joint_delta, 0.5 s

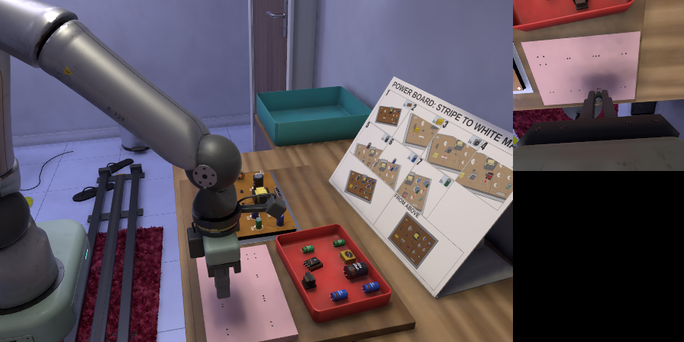R joints 40 14 14 115 -4 51 -24, 422 -201 73, 0 0 -100, 1 -100 0, 12. Torso joints 341. Base. Camera 381 -693 561, 17 85 -49, 98 -21 -1

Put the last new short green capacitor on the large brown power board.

R436451531487511562587499 B500500500
